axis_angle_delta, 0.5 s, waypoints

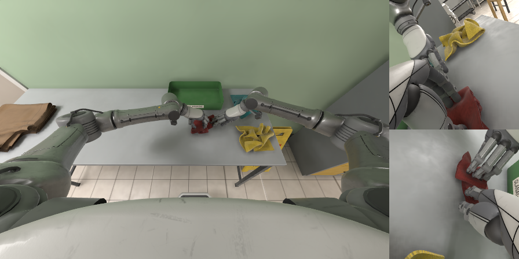R 568 -219 809, -1 -16 -99, 5 99 -16, 40, tips 30 105 101, 29 155 105, 4 167 108, -19 157 106. L 547 -27 827, 1 -16 -99, -7 98 -16, 36, tips 14 -25 134, 25 -77 135, 7 -76 136, -12 -76 131. Base. Head 0 57. Camera 124 0 1454, 54 0 -84, 0 -100 0

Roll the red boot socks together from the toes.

right position: -0.1 -0.3 -0.4; rotation: -0.97 0.25 -0.01 1.8; gripper: 2.5; thumb: 0.0 -0.1 0.1; middle: 0.1 -1.2 1.1; ring: 0.0 0.0 0.0
left position: 0.0 0.5 -0.1; rotation: 0.42 0.91 0.05 0.2; gripper: 1.8; thumb: 0.1 -0.9 0.0; index: 0.0 1.0 0.0; middle: 0.0 1.0 0.0; ring: 0.0 1.0 0.0
base: 0.0 0.0 0.0
head: 0.1 0.0
